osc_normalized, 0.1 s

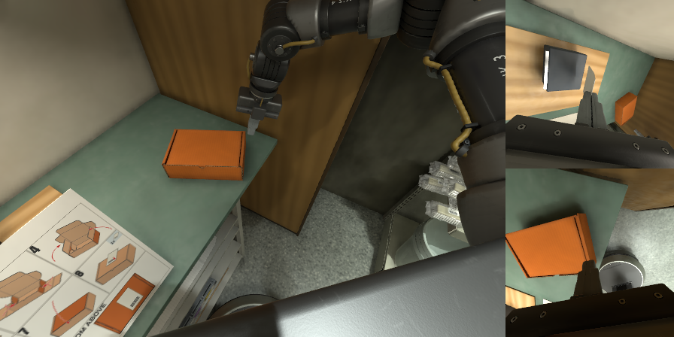R 591 -125 944, 6 20 -98, -26 -94 -21, 0. L 414 646 1009, 42 -39 -82, 60 -56 57, 0. Base. Camera 122 -17 1389, 59 -14 -80, -23 -97 0

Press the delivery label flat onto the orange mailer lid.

[0.000, 0.000, 0.000, 0.000, 0.000, 0.000, 1.00, 0.000, 0.000, 0.000, 0.000, 0.000, 0.000, 1.00, 0.000, 0.000, 0.000]
